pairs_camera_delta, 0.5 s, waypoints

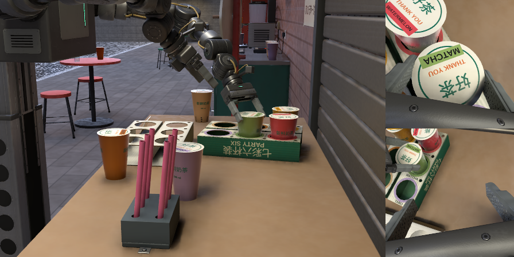R 38 -138 1350, 63 67 39, 33 23 -92, 104. L 194 -40 1564, 40 84 -37, -82 14 -56, 93. Base. Camera 469, 0 -97 -24

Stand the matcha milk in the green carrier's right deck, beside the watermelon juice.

R: position x=-1 y=+0 z=-1 grip=+6 | L: position x=+0 y=-2 z=+0 rotation rx=+0.0 ry=+0.0 rz=-0.1 grip=+11 | base forward=+0 left=+0 turn_left=+0.0
